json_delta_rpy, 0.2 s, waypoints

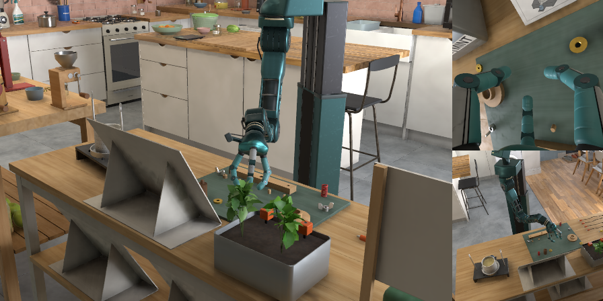R 334 501 84, 27 53 -81, -20 -79 -58, 58, tips 0 -37 153, 32 19 152, -32 19 152. Base. Camera 778 1880 713, -24 -91 -34, -97 26 0

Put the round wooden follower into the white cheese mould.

{"arm": {"position": {"x": -26.3, "y": 41.0, "z": -0.5}, "rotation": {"roll": -6.9, "pitch": 3.8, "yaw": 3.5}, "grip": 0.40, "thumb": {"thumb_x": 0.0, "thumb_y": 0.8, "thumb_z": -0.6}, "index": {"index_x": 0.5, "index_y": 0.4, "index_z": 0.1}, "middle": {"middle_x": -0.2, "middle_y": 0.3, "middle_z": 0.1}}, "base": {"forward": 0.2, "left": 0.0, "turn_left": 0.0}}
